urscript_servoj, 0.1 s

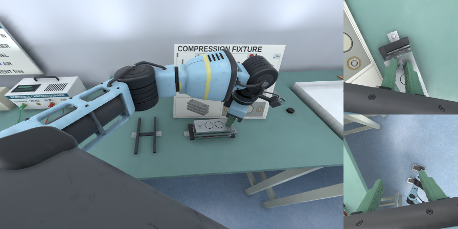R joints 120 85 -76 133 101 -101 -70, 343 -374 171, 1 0 -100, -87 -49 -1, 68. L joints 110 0 -82 65 -101 94 148, 556 -43 72, 0 0 -100, -99 12 0, 16. Torso joints 393. Base. Head 25 50. Camera 189 32 472, 59 27 -76, 42 -91 0
servoj([2.0870, 1.4859, -1.3210, 2.3258, 1.7571, -1.7680, -1.2227]) # right
rq_move(98) # right
servoj([1.9215, -0.0034, -1.4235, 1.1414, -1.7594, 1.6448, 2.5802]) # left
rq_move(217) # left
set_torso([0.393])
set_base([0.000, 0.000, 0.0000])
set_head([0.4315, 0.8694])

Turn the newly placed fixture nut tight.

servoj([1.9247, -0.0028, -1.4287, 1.1413, -1.7540, 1.6410, 2.4672]) # left
rq_move(255) # left
set_base([0.000, 0.000, -0.0004])
set_head([0.4299, 0.8694])
